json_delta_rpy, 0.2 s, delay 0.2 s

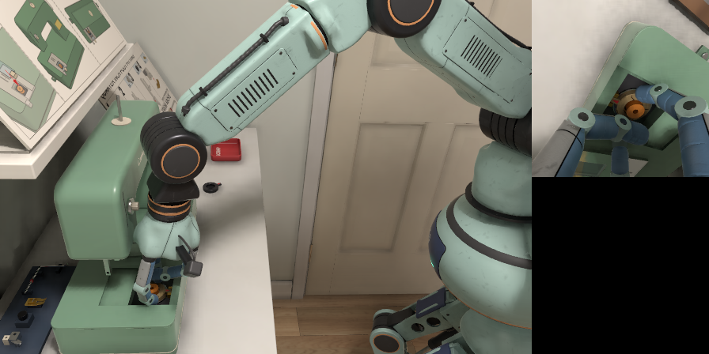R 501 367 71, 12 4 -99, 93 33 13, 31, tips 0 20 117, 24 12 148, -21 11 147. Base. Camera 226 794 576, 22 -83 -52, -96 -29 5

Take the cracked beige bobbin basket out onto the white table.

{"arm": {"position": {"x": -0.1, "y": 0.0, "z": 1.3}, "grip": 0.11}}
